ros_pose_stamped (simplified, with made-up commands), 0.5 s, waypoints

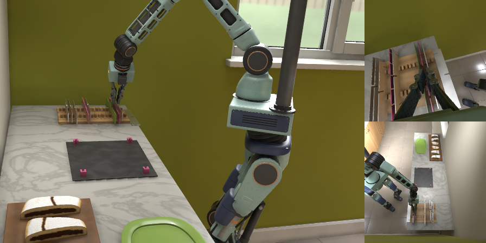R 587 -54 79, 26 -44 -86, -87 -50 -1, 7. Camera -32 1671 567, 18 -94 -30, -97 -21 8
pose: {position: {x: 0.5871, y: -0.0544, z: 0.0790}, orientation: {x: 0.833, y: -0.485, z: 0.231, w: 0.130}}
gripper: {position: 0.0070}

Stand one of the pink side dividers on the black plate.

pose: {position: {x: 0.5917, y: -0.0514, z: 0.0719}, orientation: {x: 0.834, y: -0.482, z: 0.234, w: 0.132}}
gripper: {position: 0.0085}
